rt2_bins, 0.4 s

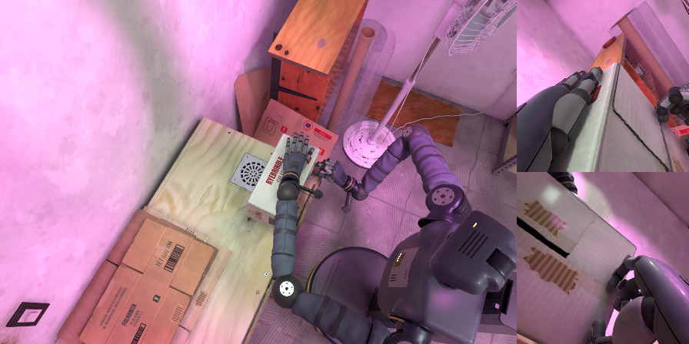R 484 -283 861, 99 2 -17, 17 0 99, 25, tips 17 23 106, 15 83 110, 6 43 74, -10 40 66, -21 39 60. L 546 -246 937, 11 -45 -89, -20 87 -46, 29, tips 54 -105 74, 26 -144 97, 5 -153 102, -18 -145 98, -40 -122 86. Base. Camera 438 310 2161, 17 -34 -93, -89 -45 0

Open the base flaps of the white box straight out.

0 114 128 126 128 168 128 229 128 128 128 129 121 125 128 128 128 128 128 128 128 128 128 128 128 128 128 128 128 172 129 129 128 128 128 128 128 128 128 128 127 126 128 128 127 128 128 128
